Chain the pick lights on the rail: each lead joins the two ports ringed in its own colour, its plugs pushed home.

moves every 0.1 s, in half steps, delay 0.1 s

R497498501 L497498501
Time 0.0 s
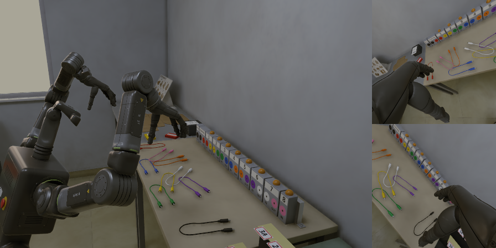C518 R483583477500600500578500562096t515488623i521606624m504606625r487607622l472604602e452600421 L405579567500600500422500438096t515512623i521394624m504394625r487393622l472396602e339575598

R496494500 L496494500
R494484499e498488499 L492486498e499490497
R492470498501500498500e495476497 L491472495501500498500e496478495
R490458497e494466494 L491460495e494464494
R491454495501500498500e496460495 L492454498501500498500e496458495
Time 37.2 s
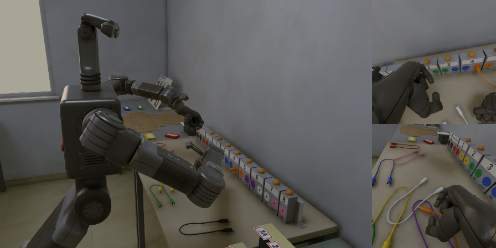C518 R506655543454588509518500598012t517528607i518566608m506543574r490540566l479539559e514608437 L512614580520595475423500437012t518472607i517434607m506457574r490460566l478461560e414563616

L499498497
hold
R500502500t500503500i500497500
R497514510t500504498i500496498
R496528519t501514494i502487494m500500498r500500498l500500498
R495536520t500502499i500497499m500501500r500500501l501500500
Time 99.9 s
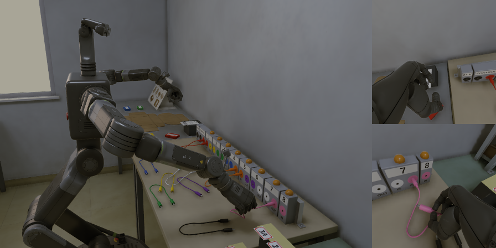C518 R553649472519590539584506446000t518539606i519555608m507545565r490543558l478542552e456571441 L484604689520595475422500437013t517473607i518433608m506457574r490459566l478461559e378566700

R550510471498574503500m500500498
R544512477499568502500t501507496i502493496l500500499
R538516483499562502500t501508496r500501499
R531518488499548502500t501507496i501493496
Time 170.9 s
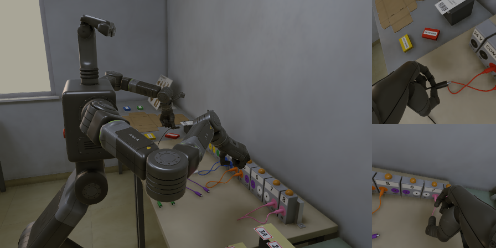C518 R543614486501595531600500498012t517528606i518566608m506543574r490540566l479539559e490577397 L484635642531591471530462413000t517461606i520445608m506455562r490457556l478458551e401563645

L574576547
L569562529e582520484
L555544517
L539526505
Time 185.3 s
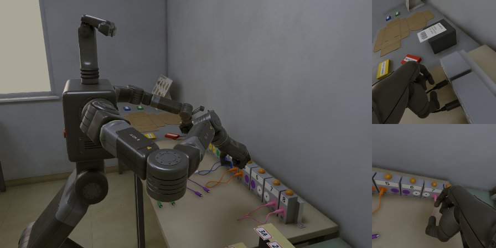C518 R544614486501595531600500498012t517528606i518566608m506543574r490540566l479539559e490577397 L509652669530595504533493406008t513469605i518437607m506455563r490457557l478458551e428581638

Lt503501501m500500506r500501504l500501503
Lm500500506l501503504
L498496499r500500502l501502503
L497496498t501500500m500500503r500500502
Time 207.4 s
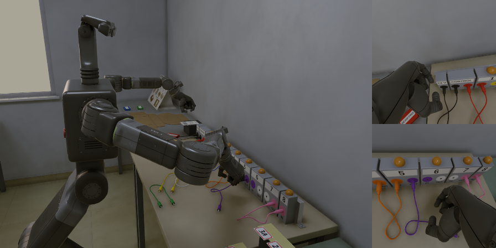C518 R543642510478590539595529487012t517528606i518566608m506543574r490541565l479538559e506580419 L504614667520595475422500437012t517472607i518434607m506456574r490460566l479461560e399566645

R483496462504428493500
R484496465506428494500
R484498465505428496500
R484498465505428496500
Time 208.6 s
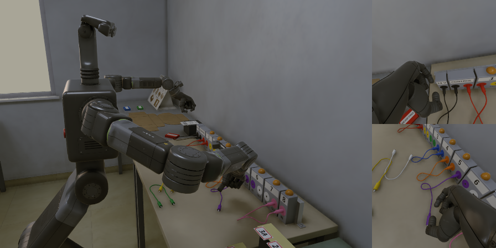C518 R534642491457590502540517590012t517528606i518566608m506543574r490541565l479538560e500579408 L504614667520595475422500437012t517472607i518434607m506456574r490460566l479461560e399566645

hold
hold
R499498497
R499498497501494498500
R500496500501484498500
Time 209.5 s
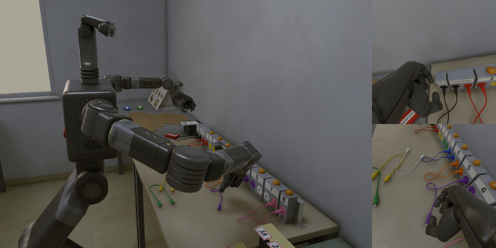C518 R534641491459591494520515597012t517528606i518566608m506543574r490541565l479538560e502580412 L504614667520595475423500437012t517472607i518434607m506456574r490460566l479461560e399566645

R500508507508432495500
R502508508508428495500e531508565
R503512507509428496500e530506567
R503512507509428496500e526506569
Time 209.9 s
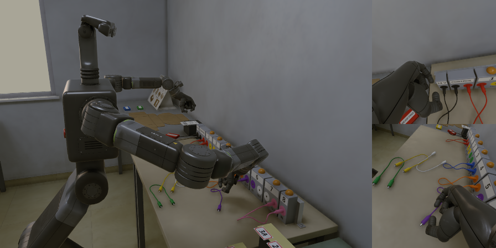C518 R535643492467593482477511597012t517528606i518566608m506543574r490541565l479538560e507583423 L504614667520595475423500437012t517472607i518434607m506456574r490460566l479461560e399566645

R501518505508428498500e522512572
R501518505508430498500e521506571
R501522505509430501500
R502522504509428501500
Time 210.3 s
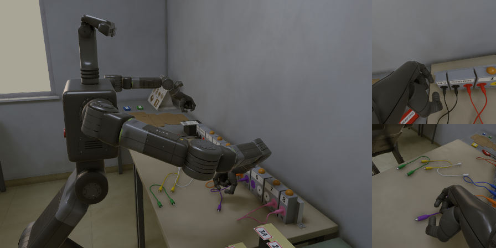C518 R536647493479594475435506576012t517528606i518566608m506543574r490541565l479538560e512585436 L504614667520595475422500437012t517472607i518434607m506456574r490460566l479461560e399566645

R502526504508432502500
R501526503508438502500
R500524500505450503500
R498522499503466502500
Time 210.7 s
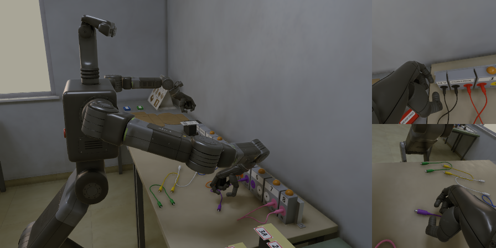C518 R537652495490596473408502540012t517528606i518566608m506543574r490541565l479538560e514587449 L504614667520595475422500437012t517472607i518434607m506456574r490460566l479461560e399566645

R500516500502480501500
hold
hold
hold
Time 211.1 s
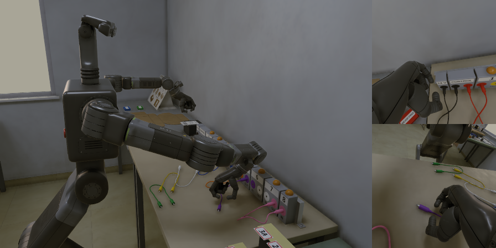C518 R537655495493596473403500523012t517528606i518566608m506543574r490541565l479538560e514588455 L504614667520595475422500437012t517472607i518434607m506456574r490460566l479461560e399566645

R490514497t500502501i500497500
R483530497t500501500i500498499
R479538497t501504499i501495498m500500498r500500499l500501499
R483534497t500502500i500499500m499500500r500499501l500501500
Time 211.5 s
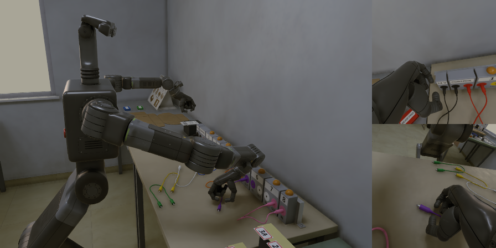C518 R535659495493596473403500524010t517529606i518564607m506543574r490541565l479539559e513590454 L504614667520595475423500437012t517472607i518434607m506456574r490460566l479461560e399566645

R490526497t500502499i500497499m500500499r500499500
R497520498t500500501i500500501m500500501r500500501
Rt500501500i500498500
Rt501504499i501495499m500500498r500501498l500500498
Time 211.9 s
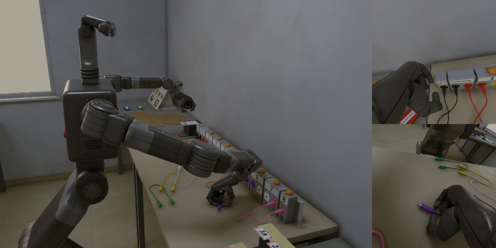C518 R534664495494596473403500524005t518532605i518562607m506543573r490540566l479539559e512593454 L504614667520595475422500437012t517472607i518434607m506456574r490460566l479461560e399566645

Rt500499501i500501501m500500501r501500500l500499500
Rr500500501
Rt499497502i499504502
Rt499503501i500497501
hold
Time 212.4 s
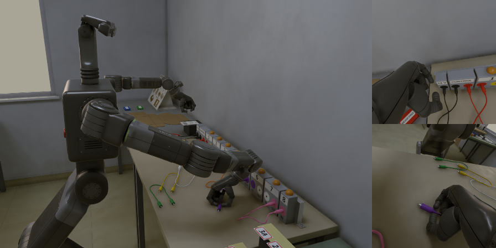C518 R534664495494596473403500524004t518533605i518561607m506543574r490540566l478538559e512593455 L504614667520595475422500437012t517472607i518434607m506456574r490460566l479461560e399566645

Ri500496501
R498504496500502500500t499503501i500496501
Rt500502501i501496501
Rt500499500i501495500
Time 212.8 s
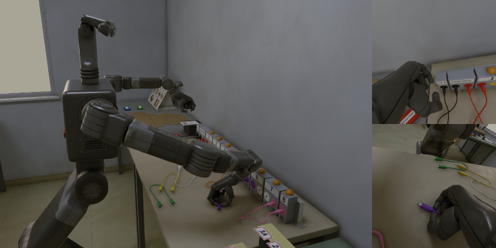C518 R534664495493596473403500524000t518536606i519557608m506543574r490540566l478538559e512593454 L504614667520595475422500437012t517472607i518434607m506456574r490460566l479461560e399566645

Rt500500499i500498499m500500499r500500499l501501500
Rt500503497i500497497m500500497r500500497l501501498
Rt501507496i501495496
Rt501507497i501493497m500500497r500500497l501500497
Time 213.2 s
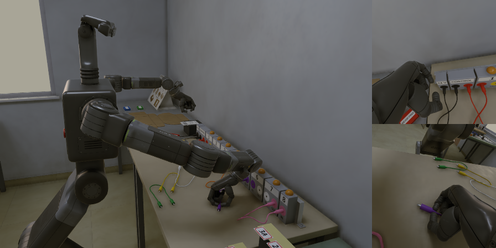C518 R534664495493596473403500524000t518536605i519554607m506543573r490541565l479539559e512593454 L504614667520595475423500437012t517472607i518434607m506456574r490460566l479461560e399566645

Ri501494498m500500497r500500497
Rm500500497r500500497l500500498
R501494498m500500497r500500497l500500498
R503478502e506482501
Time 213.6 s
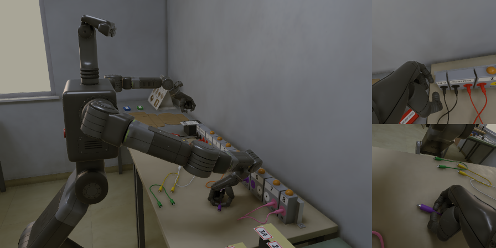C518 R534664495493596473403500524000t518537605i519553606m507543569r490540561l479539556e512593454 L504614667520595475422500437012t517472607i518434607m506456574r490460566l479461560e399566645

R506466506501512498500t501506498m500500497r500501497l500501498
R508462507499530497500t500503499i500497498m500500497l500501498
R507468504499548495500t500503500i500497499
R509470505499562495500m500501499r500501499l500501499
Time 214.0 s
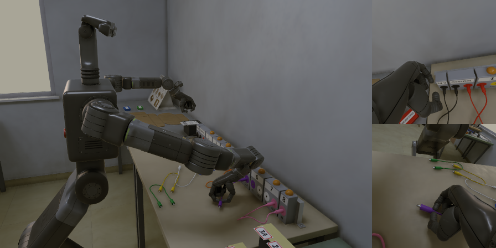C518 R535659496492596474405501532000t518537605i519554607m507543566r490541558l479540553e513590452 L504614667520595475422500437012t517472607i518434607m506456574r490460566l479461560e399566645

R510474506499570495500
R509476508499574495500
R509480508496574495500e490490438
R508482510496574495500t501504498i501496498e488486439
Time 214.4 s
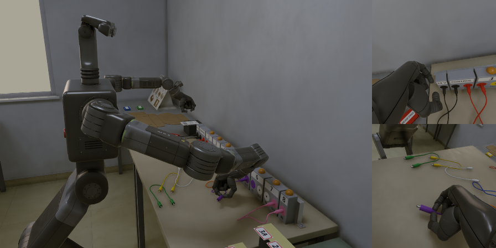C518 R537654498485596477428505570000t517537606i519554608m507544565r490542557l478541552e512589442 L504614667520595475422500437012t517472607i518434607m506456574r490460566l479461560e399566645

R509484508496572495500
R509484508495572497500
R509488505495572497500
R508488507494574499500
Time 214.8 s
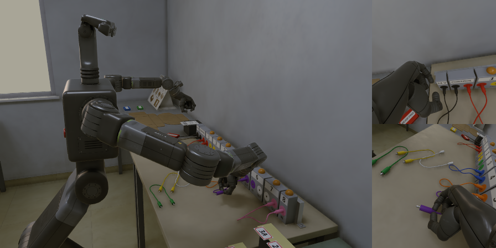C518 R538651500478596483470510595000t517537606i519554608m507544565r490542557l478541552e509587430 L504614667520595475423500437012t517472607i518434607m506456574r490460566l479461560e399566645

R508488507494574499500e486482454
R509490508494574499500e487478460
R509490508495574501500e489478468
R508492507495574501500e490480473
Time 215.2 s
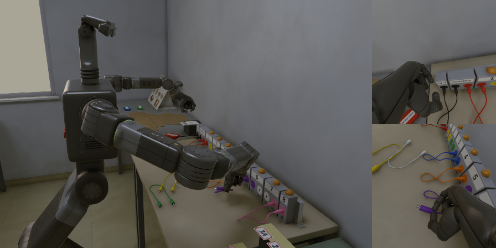C518 R540649502473596491518514597000t517537606i519554608m507544565r490542557l478541552e506584421 L504614667520595475422500437012t517472607i518434607m506456574r490460566l479461560e399566645

R508492507493574503500e493480480
R508496507493574503500
R509494508495574504500i501495498
R508496507495574504500t501505498i501495497m500500499
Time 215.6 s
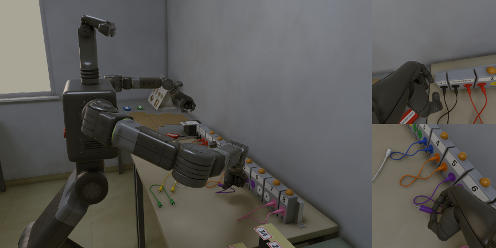C518 R542648504469595501562519576000t517537606i519554608m507544565r490542557l478541552e505580418 L504614667520595475422500437012t517472607i518434607m506456574r490460566l479461560e399566645

R509496505495574504500t501506497i501494496r499501499l500500499
R509496505497574505500t501507497i501493496m500501499
R508498507497576505500t501508496
R506500506498574508500t501507497r500501499e512506526
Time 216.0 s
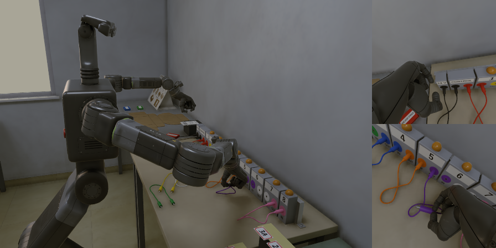C518 R543648506470595513590523538000t517537606i519554608m507545564r490543557l478541551e506580418 L504614667520595475422500437012t517472607i518434607m506456574r490460566l479461560e399566645

R506500506498574508500t501507496i501493496m500500499e513508529
R508500507500574507500t501505498i500495497l500501500e514508534
R508502507500574507500t501504498
R506504506500574507500i500496498l501500500
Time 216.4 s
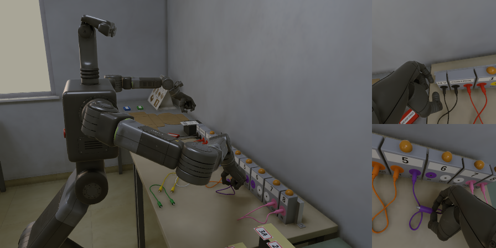C518 R545648508476593526596528491000t517538606i520554608m507545563r490543556l478542551e508582423 L504614667520595475422500437012t517472607i518434607m506456574r490460566l479461560e399566645

R506506506500574507500t501503498m500500501r500499501l501499501
R506506506501574505500m500499502
R506506506503574507500r500499501e511516544
R506508506503574507500e509514543
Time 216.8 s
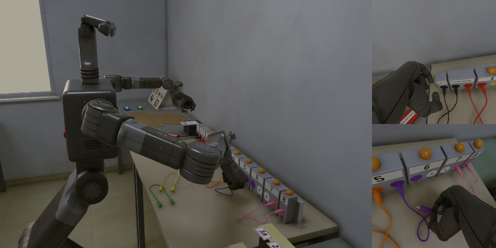C518 R547649510487592536579532447000t517537606i519554608m507545563r490543557l478541552e510586431 L504614667520595475423500437012t517472607i518434607m506456574r490460566l479461560e399566645

R508510507504570505500e508514542
R507512504505562503500
R505514503503550502500
R505516503503536502500
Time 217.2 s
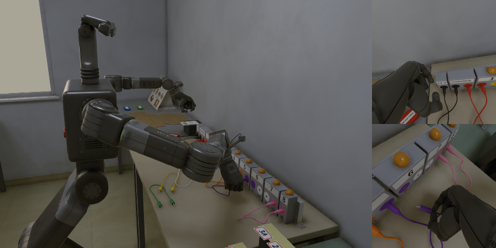C518 R549651512502591541545536418000t517537606i519554608m507544564r490542557l478541552e511589439 L504614667520595475422500437012t517472607i518434607m506456574r490460566l479461560e399566645

R505512503502520501500
R504506500
hold
R499498497500500500500
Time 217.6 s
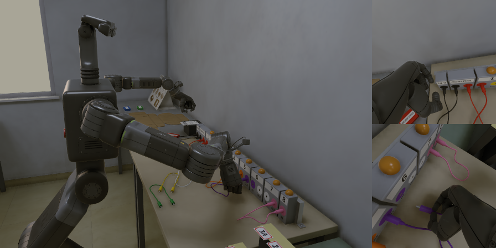C518 R550654513508591541530537412000t517537606i519554608m507544564r490542557l478541552e511591443 L504614667520595475422500437012t517472607i518434607m506456574r490460566l479461560e399566645

hold
R501498498501502498500
R515496502502514492500
R531496507505526487500
R538496511504524489500
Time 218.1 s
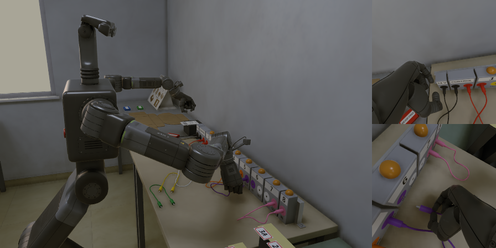C518 R553654513513590542526537411000t517537606i519554608m507544564r490542557l478541552e511592443 L504614667520595475423500437012t517472607i518434607m506456574r490460566l479461560e399566645

R533498511
R526496506
R519498504
R515498502
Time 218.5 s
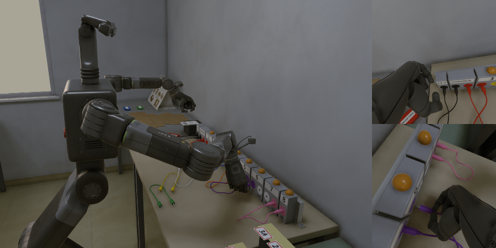C518 R559654516519589542521538410000t517537606i519554608m507544564r490542557l478541552e512592448 L504614668520595475422500437012t517472607i518434607m506456574r490460566l479461560e399566645

R512498503
R512496503
R512496503
R517496503t501505498
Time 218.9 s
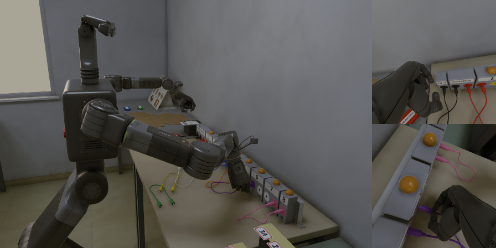C518 R561654516519589542521538410000t517537606i519554608m507544564r490542557l478541552e512592450 L504614667520595475422500437012t517472607i518434607m506456574r490460566l479461560e399566645

R521494503i501494497m500501500
R524494503t502506498i501493496m500501499r500501499
R524492503t504506498l500501499
Rt505507497i502492495
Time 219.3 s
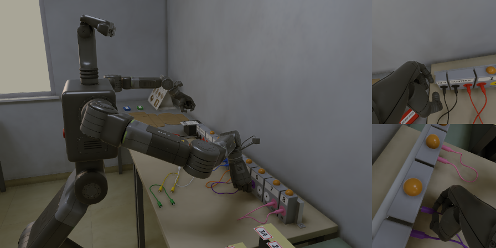C518 R563654516519589541520537410000t513538605i519555609m507545564r490543557l478541552e512592452 L504614667520595475422500437012t517472607i518434607m506456574r490460566l479461560e399566645

R517492506i502491495m500500499r500500499
hold
hold
hold
